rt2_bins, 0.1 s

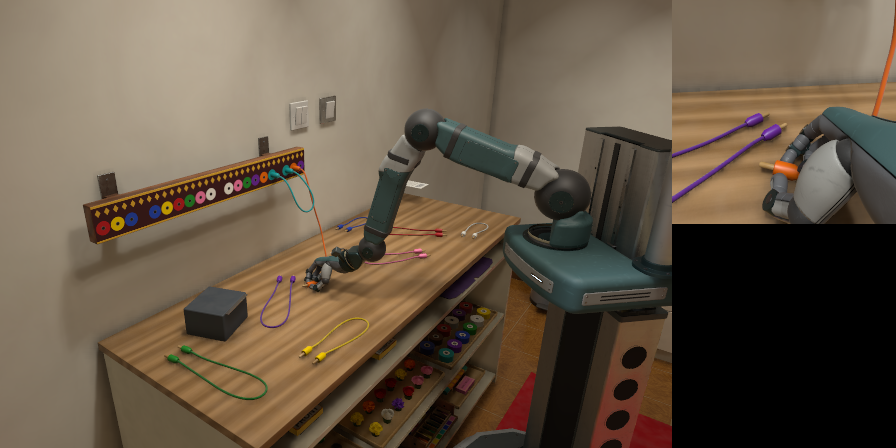R 605 -312 798, 62 18 -77, 29 -96 1, 4, tips 18 33 107, 18 59 108, 7 44 67. Base. Camera 710 968 1506, -13 -92 -37, -99 15 0

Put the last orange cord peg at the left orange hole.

0 128 128 141 128 128 128 255 129 130 127 129 125 127 128 128 128 128 128 128
